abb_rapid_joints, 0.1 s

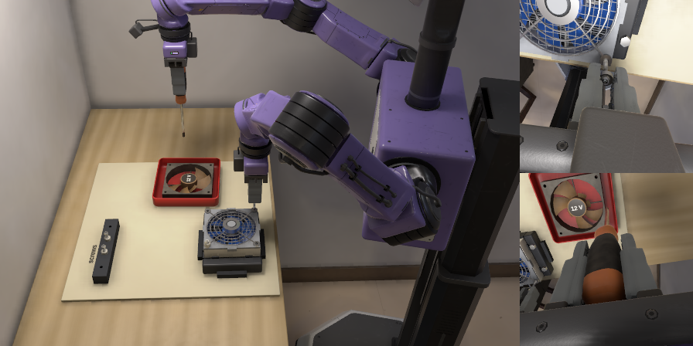R joints 115 16 82 59 -23 -127 -105, 586 -95 264, -1 1 -100, 24 -97 -1, 30. L joints 145 23 47 124 -32 -67 101, 369 79 115, 0 0 -100, 24 -97 0, 13. Torso joints 712. Camera 196 991 948, 14 -76 -64, -98 -19 2
T_ROB_R: MoveAbsJ [115.0,16.2,82.1,58.8,-23.0,-127.3,-105.3], vmax, fine, tool0;
T_ROB_R: g_MoveTo 29.8;
T_ROB_L: MoveAbsJ [145.2,23.4,47.2,124.4,-31.7,-66.7,100.9], vmax, fine, tool0;
T_ROB_L: g_MoveTo 13.1;
Set_torso [712.1];

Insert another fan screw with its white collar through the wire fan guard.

T_ROB_R: MoveAbsJ [115.0,16.2,82.1,58.9,-23.0,-127.4,-105.3], vmax, fine, tool0;
T_ROB_R: g_MoveTo 20.2;
T_ROB_L: MoveAbsJ [144.8,23.1,46.7,124.8,-32.9,-65.4,101.0], vmax, fine, tool0;
T_ROB_L: g_MoveTo 8.9;
